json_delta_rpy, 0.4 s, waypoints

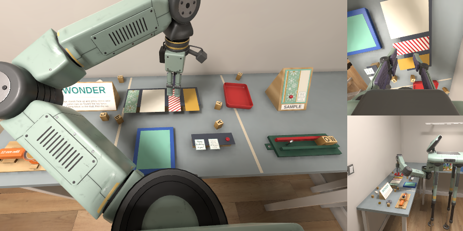R 613 -28 137, 5 3 -100, 98 -21 4, 40. Base. Head -3 52. Camera 231 -4 460, 62 -3 -79, -5 -100 0

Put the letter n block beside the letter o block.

{"arm": {"position": {"x": 50.2, "y": 134.6, "z": 5.6}, "rotation": {"roll": 0.7, "pitch": -1.0, "yaw": -3.6}}, "head": {"pan": -0.1, "tilt": -0.1}}
